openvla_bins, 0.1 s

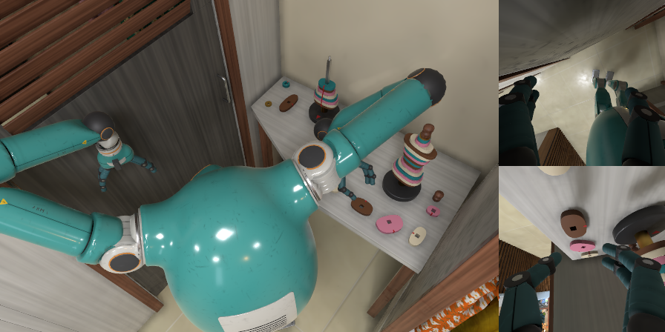R 360 72 1148, 55 77 32, 75 -63 22, 60, tips 0 -39 146, 12 38 146, -12 38 146. L -354 31 1037, 1 53 85, 93 -31 18, 126, tips 0 75 145, 12 -74 147, -12 -74 147. Base. Camera 1113, -10 -56 -82

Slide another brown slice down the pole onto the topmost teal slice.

131 136 131 133 127 129 122 128 128 128 128 128 128 128 128 128 128 128 128 128 128 128 255 128 128 128 128 128 128 128 128 128 128 128 128
